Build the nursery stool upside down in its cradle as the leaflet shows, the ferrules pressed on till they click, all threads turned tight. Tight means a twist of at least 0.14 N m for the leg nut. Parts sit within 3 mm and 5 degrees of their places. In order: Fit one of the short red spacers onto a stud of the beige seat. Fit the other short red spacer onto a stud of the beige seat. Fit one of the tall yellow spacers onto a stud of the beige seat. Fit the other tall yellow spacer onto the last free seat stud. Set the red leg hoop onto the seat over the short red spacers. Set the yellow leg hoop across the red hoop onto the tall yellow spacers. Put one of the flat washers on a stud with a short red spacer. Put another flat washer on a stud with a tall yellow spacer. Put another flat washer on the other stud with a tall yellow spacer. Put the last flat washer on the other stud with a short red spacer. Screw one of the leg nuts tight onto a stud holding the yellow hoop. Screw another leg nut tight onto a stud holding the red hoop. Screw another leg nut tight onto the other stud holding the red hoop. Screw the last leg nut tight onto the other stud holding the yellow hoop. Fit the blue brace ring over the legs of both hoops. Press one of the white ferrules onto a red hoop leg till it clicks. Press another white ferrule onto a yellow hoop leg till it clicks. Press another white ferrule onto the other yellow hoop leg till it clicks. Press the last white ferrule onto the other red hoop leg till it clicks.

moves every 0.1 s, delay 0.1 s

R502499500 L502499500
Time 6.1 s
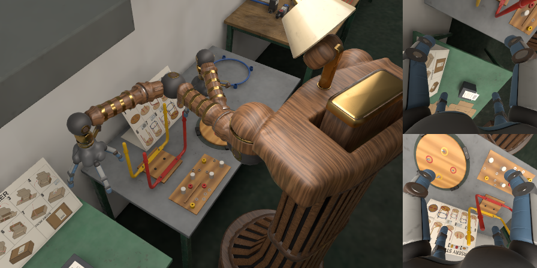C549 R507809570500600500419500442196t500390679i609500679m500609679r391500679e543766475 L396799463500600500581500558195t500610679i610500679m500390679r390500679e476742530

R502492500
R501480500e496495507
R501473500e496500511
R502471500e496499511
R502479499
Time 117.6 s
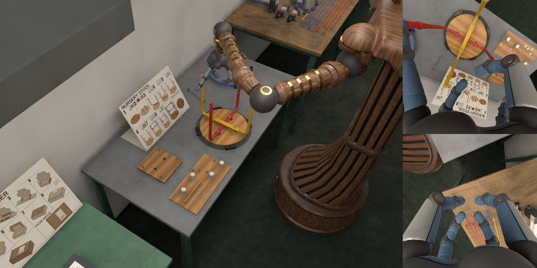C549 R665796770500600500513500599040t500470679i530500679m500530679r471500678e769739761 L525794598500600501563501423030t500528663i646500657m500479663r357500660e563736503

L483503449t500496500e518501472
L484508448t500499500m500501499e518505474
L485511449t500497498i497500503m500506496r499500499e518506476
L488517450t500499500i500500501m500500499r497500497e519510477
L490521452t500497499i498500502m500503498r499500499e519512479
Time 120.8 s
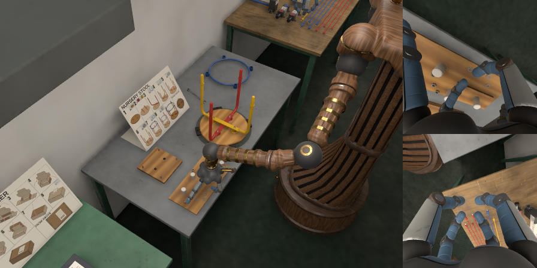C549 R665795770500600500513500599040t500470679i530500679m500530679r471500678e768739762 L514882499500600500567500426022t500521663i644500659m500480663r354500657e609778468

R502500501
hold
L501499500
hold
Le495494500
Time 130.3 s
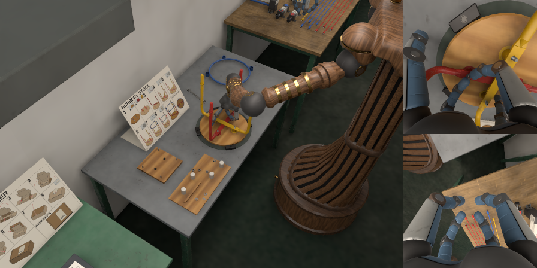C549 R665796771500600500513500599040t500470679i530500679m500530679r471500678e769739761 L546883621500600501545500411008t500513663i622500674m500486663r379500675e559766527

Lt500498498m500502498
Lt500501500m500501500
Lm500499500
Lt500502500m500498500
Lt500503500m500497500
Lt500507500i509500495m500494500r491500495
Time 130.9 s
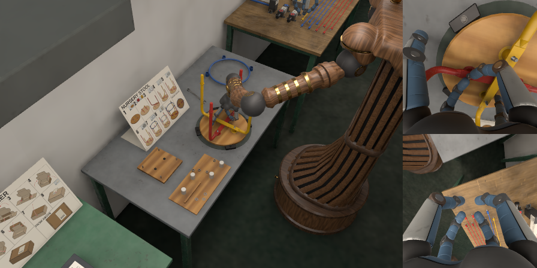C549 R665796771500600500513500599040t500470679i530500679m500530679r471500678e769739761 L546883621500600501546500411011t500515663i622500674m500484663r379500675e559766527

Li516500490r484500491
Li516500489r482500488
Li513500490r486500490
Li509500493r495500496
L500493498i506500495r495500496e497493503
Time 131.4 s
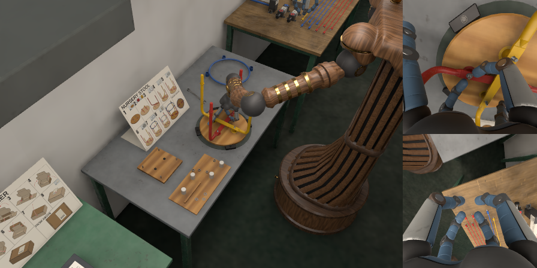C549 R665796771500600500513500599040t500470679i530500679m500530679r471500678e769739761 L546883621500600501546500411022t500521663i641500662m500479663r361500664e559766527

L499481497r495500496
L496469494r495500496
L492460488i504500496
L489455484500499500500i505500496e499472483
L487453481e500469482
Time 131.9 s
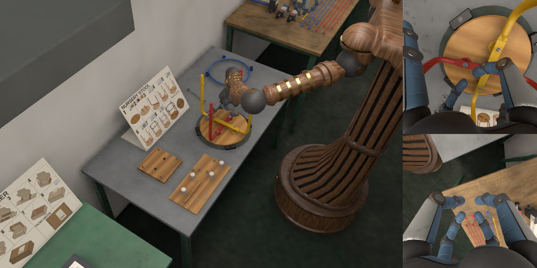C549 R665796771500600500513500599040t500470679i530500679m500530679r471500678e769739761 L543868617500600501546501411023t500521663i643500661m500479663r355500658e558758523

L486452479499499499500i503500497e502468480
L485452478499499499500e503468482
L485452478500499500500e505471482
Re497501501 L485452478500499500500e506471482
Re498501501 L485452478500498499500e507471484
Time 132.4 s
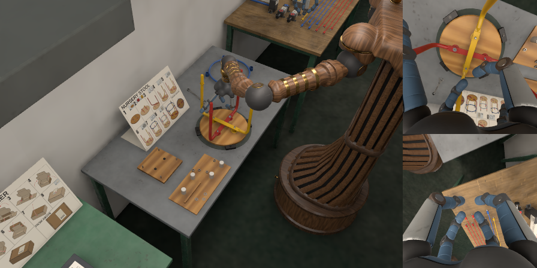C549 R665796771500600500513500599040t500470679i530500679m500530679r471500678e769740761 L535841606499600500548501412023t500521663i646500657m500479663r354500658e560740510

L485452479e508472484
L485452478e509472485
L485452477500499500500e510472486
L486455473
L488458468499499499500
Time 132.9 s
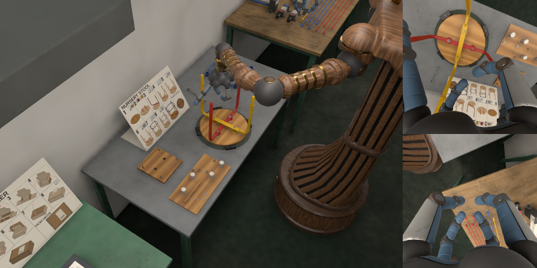C549 R665796771500600500513500599040t500470679i530500679m500530679r471500678e769740761 L527815594499600501549501413023t500521663i646500657m500479663r354500658e566723500

L490464461499499499500
L493472454500499500500e522485473
L497484449500499500500e525490470
L501495447e526497470
L504506447e527504470
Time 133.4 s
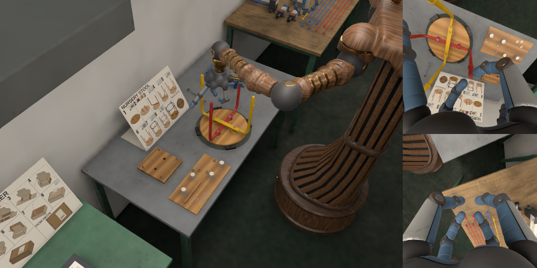C549 R665796771500600500513500599040t500470679i530500679m500530679r471500678e769739761 L523800570500600501551501414023t500521663i646500657m500479663r354500658e578714484

L507514448e528507471
L509519450e528509473
L509523451e527513475
L507526453e525515478
L506529455e522516482
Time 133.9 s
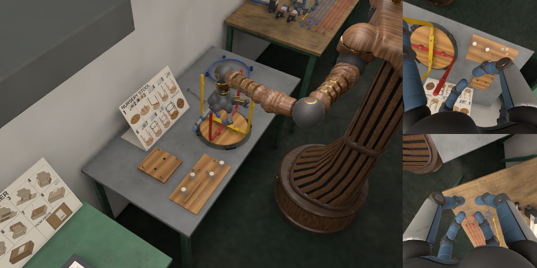C549 R665795771500600500513500599040t500470679i530500679m500530679r471500678e768740762 L527810542500600501551501414023t500521663i646500657m500479663r354500658e595719467

L503531456499501500500e521516484
L499533458e516519488
L497535460e511520492
L494537462e510521493
L490539466e503523497
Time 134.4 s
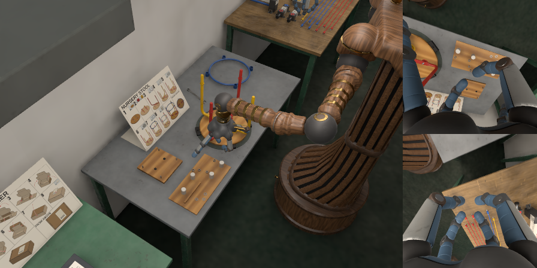C549 R665796771500600500513500599040t500470679i530500679m500530679r471500678e768739762 L526829518501600500550500413023t500521663i646500657m500479663r354500658e606729459

L486541469e497524502
L484542472e493527505
L482543475e491527507
L481544477e490530509
L480543478e489529511
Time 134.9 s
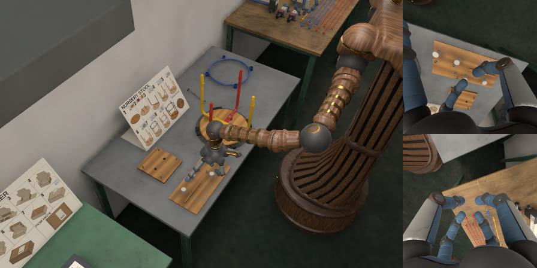C549 R665796771500600500513500599040t500470679i530500679m500530679r471500678e768740762 L518853502501600501550500413023t500521663i646500657m500479663r354500658e606743460

L482545480e488528513
L485546483e487530515
L489542488e491528514
L494534494e492523512
L498522498e495514508
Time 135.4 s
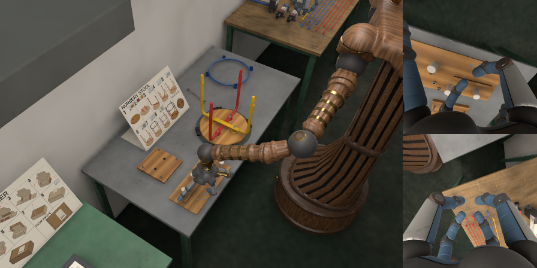C549 R665795771500600500513500599040t500470679i530500679m500530679r471500678e768740762 L509878492501600501550500413023t500521663i646500657m500479663r354500658e599760467

L500508501
hold
hold
hold
hold
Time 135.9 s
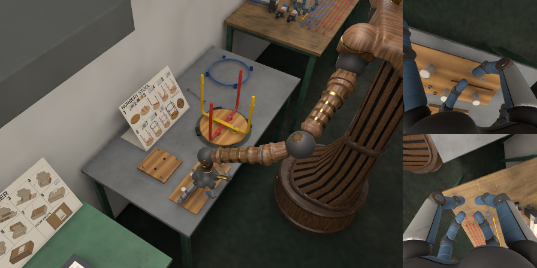C549 R665795771500600500513500599040t500470679i530500679m500530679r471500678e768740762 L509882492500600500550500413023t500521663i646500657m500479663r354500658e599763468

hold
L500499501
hold
L501499501
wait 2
L501506500
L501513499
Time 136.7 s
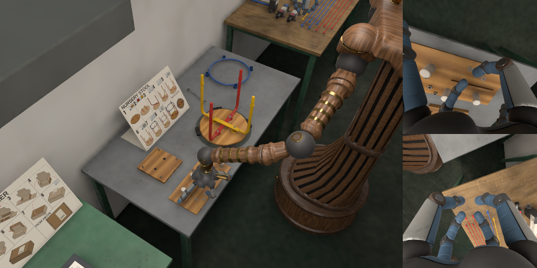C549 R665795771500600500513500599040t500470679i530500679m500530679r471500678e768740762 L509882493500600500550500413023t500521663i646500657m500479663r354500658e598764469

L500516499
L500515499
L501511500
L502507500
L502503500
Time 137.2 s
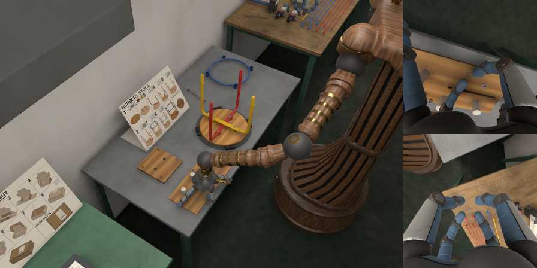C549 R665795771500600500513500599040t500470679i530500679m500530679r471500678e768740762 L508890492500600500550500413023t500521663i646500657m500479663r354500658e598769471

hold
L501500501
hold
Lt500497500m500502500
Lt500495500m500505500
hold
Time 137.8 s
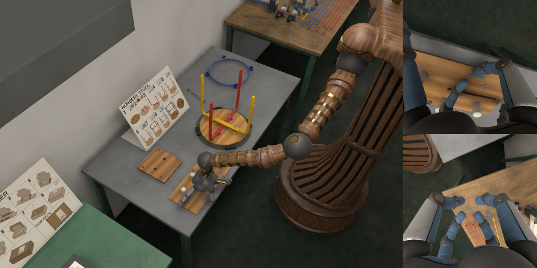C549 R665796771500600500513500599040t500470679i530500679m500530679r471500678e768740762 L509891492500600500550500413019t500519663i646500657m500480662r354500658e598770471

Lt500495500m500504500
Lt500495500m500504500
Lm500504500
Lm500501501
Lt500499499i498500502m500503498r502500501
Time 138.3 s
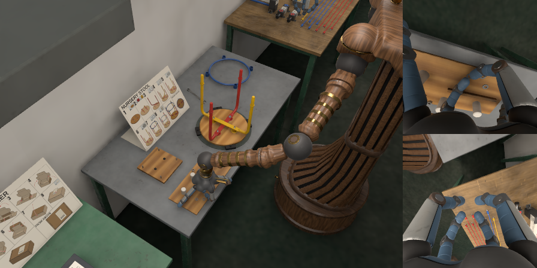C549 R665796771500600500513500599040t500470679i530500679m500530679r471500678e768740762 L509891492500600500550500413008t500513663i646500657m500486663r354500658e598770471

L501500500t500497497i493500506m500505496r506500505
L501495500i493500506r508500506
L501487501t500496497i492500506r508500506e499490497
L503476506i492500506r508500506e501482493
L507468514501502500500i492500506r508500505e502480491
L510462521501504500500i492500505m500506496r508500505e503477490
